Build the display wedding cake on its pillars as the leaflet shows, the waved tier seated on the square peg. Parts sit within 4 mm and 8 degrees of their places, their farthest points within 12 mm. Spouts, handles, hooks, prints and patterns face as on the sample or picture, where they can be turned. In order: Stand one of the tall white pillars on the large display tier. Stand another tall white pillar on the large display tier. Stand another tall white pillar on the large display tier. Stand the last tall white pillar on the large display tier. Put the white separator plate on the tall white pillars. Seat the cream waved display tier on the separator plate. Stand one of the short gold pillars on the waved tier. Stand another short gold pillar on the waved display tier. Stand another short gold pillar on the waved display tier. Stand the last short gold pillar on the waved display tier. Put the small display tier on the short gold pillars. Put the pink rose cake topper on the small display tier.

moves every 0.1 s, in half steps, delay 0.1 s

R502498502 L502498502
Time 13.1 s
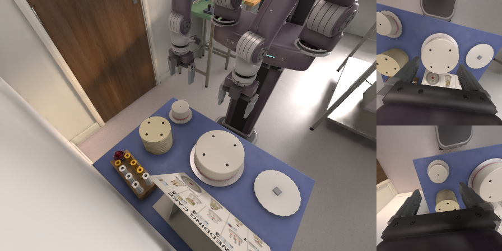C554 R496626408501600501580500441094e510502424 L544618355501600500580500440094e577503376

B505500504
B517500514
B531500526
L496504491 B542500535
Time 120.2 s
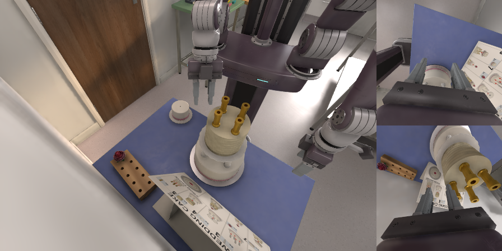C554 R513602346501593464600500504034e524500416 L593632307500600500445500417060e601515343

R433562571515500513500
R433564573520500510503
R433566573524500505500
R433566573523498501500
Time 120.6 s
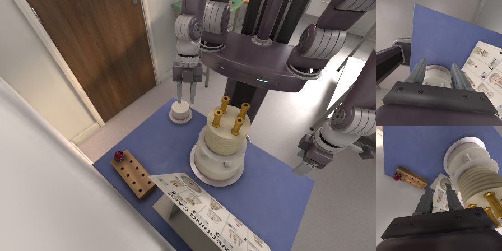C554 R499615361496596471600506505037e519504415 L593632307500600500445500417060e601515343

R436566574522494498500
R436564574520494496500
R436564574518494496500
R437564572516494497500
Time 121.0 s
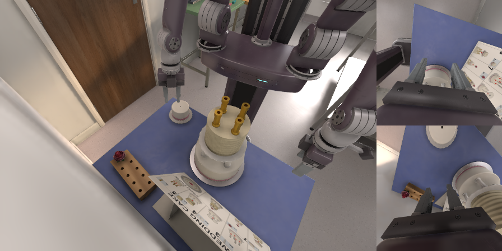C554 R485629376499599486600502509037e507511409 L593632307500600500445500417060e601515343

R437564572513494495500
R435564572512496500500
R435564572513496505500
R435564570512496508500
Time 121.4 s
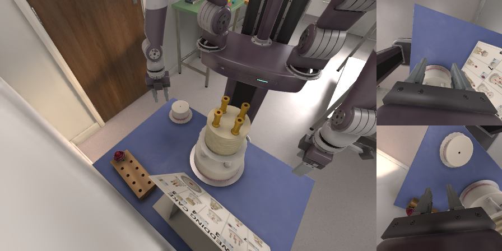C554 R471643391504600495599497513037e491521409 L593632307500600500445500417060e601515343

R436562568
R436562568501496504500
R436562568498494502500
R447554560493496497500
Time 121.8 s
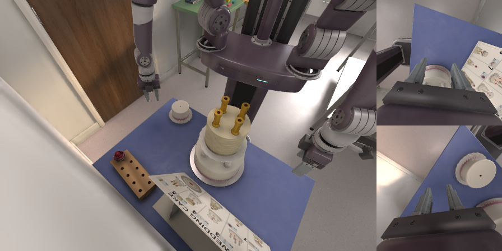C554 R459655403501600499599499515037e477533414 L593632307500600500445500417060e601515343

R464538542484496493500
R475526526474496491500
R479522519467498490500
R479520517463498491503e463542561 Le500500502
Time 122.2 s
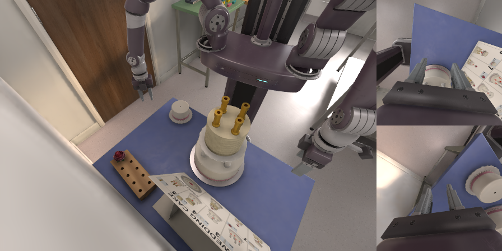C554 R448666414507599487598496520037e469544425 L593632307500600500445500417060e601515343

R477520517462500495500
R473522520463502497500
R470526524463502499500
R464532532467500501500
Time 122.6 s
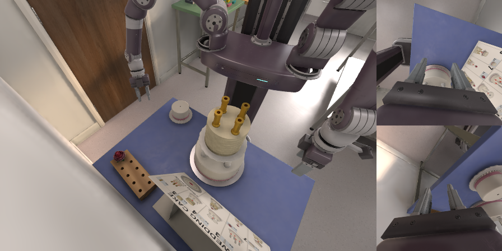C554 R443671418512591460598496521040e464555439 L593632307500600500445500417060e601515343

R454542544480498502500
R453546548490498502500
R461538541496498501500
R477524527
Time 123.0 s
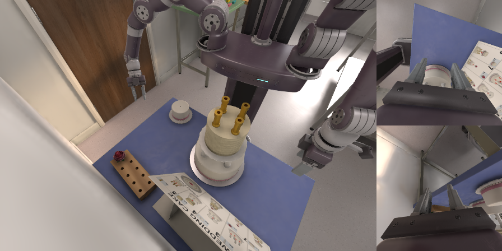C554 R433680426513582445597500522040e460572450 L593632307500600500445500417060e601515343

R490510512
hold
hold
hold
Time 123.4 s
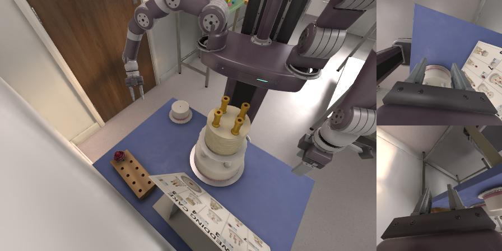C554 R430683430513582444597500523040e459578452 L593632307500600500445500417060e601515343

hold
hold
hold
R504498499
hold
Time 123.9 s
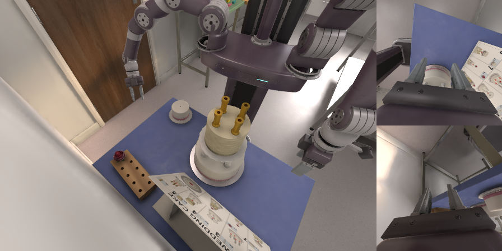C554 R430683430513582445597500523040e459578452 L593632307500600500445500417060e601515343

hold
R502496500e496498501 Le500502500
R502490500 L502492500
R500476500e498478500 L502476500e500478500
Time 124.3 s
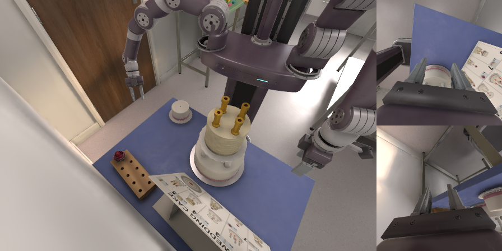C554 R430683430513582445597500523040e459577452 L593632307500600500445500417060e601515343

R502458500e500464500 L502460502e500460498
R502448502e500454500 L504452501e500452498
R502448502e500452500 L504452501e500452500
R502454500e498456500 L502454502e500456498
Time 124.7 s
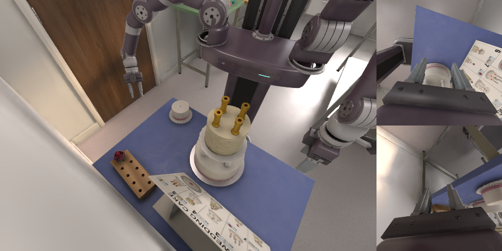C554 R430675429513582445597500523040e459570452 L593624307500600500445500417060e601508343

R502464500e498468500 L502466502e499464496
R502482500 L502484502
hold
L502498500
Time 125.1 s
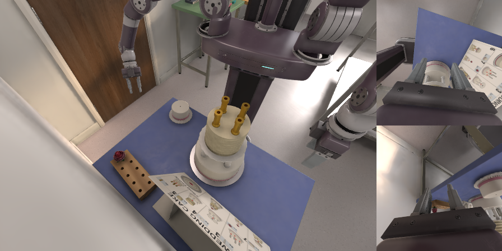C554 R430668430513582445597500523040e459563452 L593617307500600500445500417060e601500343

hold
hold
R510498500505498503500 L498506521
R518498498513494505500 L491516547
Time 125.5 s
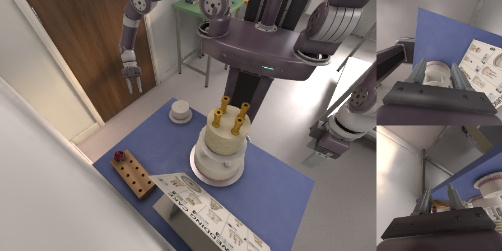C554 R430668429513582445597500523040e459563452 L592617307500600500445500417060e601500343

R528498496522490508500 L484524573500502500500
R538498496526488509500 L480530592500504500497
R542498496529486510500 L476536601
R544498495531486512500 L472536602502502502500
